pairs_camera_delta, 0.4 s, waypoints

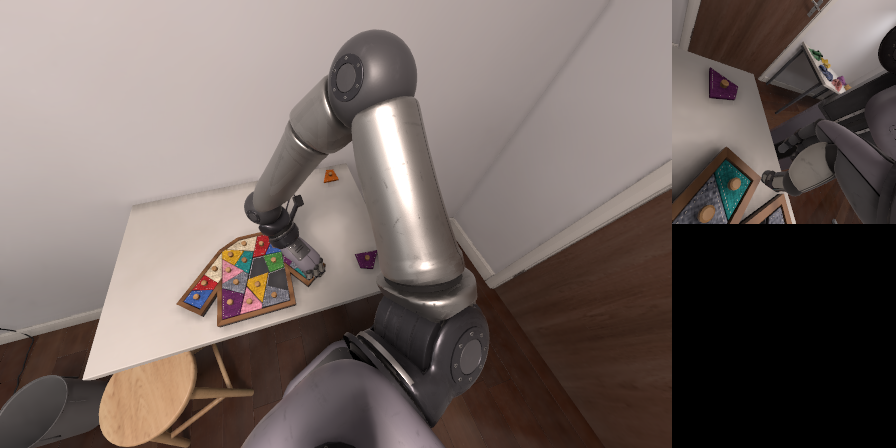R -60 110 554, 0 57 82, 77 53 -36, 18, tips 12 18 105, 12 61 105, 5 36 62, -8 34 55. Base. Head -40 55. Camera 602, 0 -57 -82

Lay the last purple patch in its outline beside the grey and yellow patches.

position x=-1 y=+0 z=+0 rotation rx=+0.0 ry=+0.1 rz=-0.1 grip=+1 thumb thumb_x=+0 thumb_y=-1 thumb_z=+0 index index_x=+0 index_y=+0 index_z=+0 middle middle_x=+0 middle_y=+0 middle_z=+0 ring ring_x=+0 ring_y=+0 ring_z=+0 | base forward=-9 left=-5 turn_left=-4.1 | head pan=+0.1 tilt=+0.0
